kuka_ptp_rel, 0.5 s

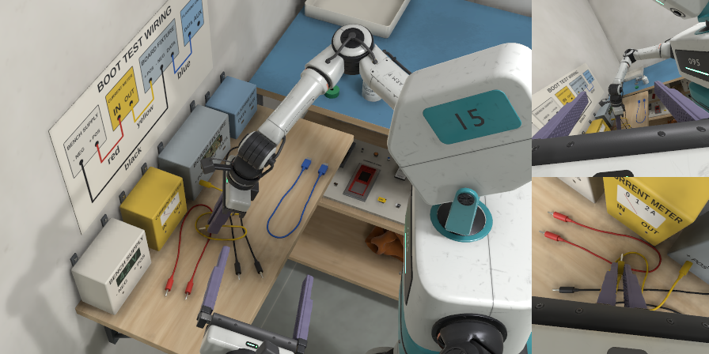R joints 105 47 -115 107 -104 59 56, 542 -212 37, 39 6 -92, 15 -99 0, 11. L joints 48 42 0 107 -49 84 -48, 379 145 402, -5 -100 -7, -95 7 -32, 128. Torso joints 336. Camera 279 835 1427, 9 -65 -75, -99 -12 -1

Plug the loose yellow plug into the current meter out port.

R: PTP_REL {A1 2.48, A2 -4.52, A3 -0.16, A4 1.37, A5 -8.03, A6 7.05, A7 24.87}
R: GRIP(0.1)
